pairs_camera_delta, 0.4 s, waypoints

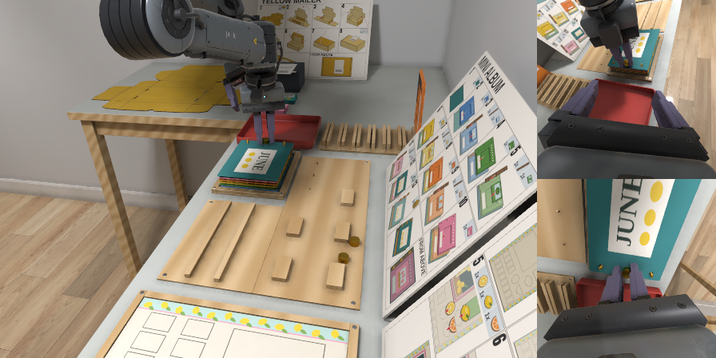R -7 -99 959, 6 86 51, -99 11 -6, 17. L -40 -211 1045, 26 88 -41, -89 38 25, 94. Base. Camera 463, -5 -86 -52

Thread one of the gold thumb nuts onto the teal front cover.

R: position x=-1 y=+0 z=+1 rotation rx=+3.4 ry=+47.0 rz=+28.6 grip=-7 | L: position x=+0 y=+0 z=-1 rotation rx=+0.7 ry=+0.3 rz=-0.3 | base forward=+0 left=+0 turn_left=+0.0
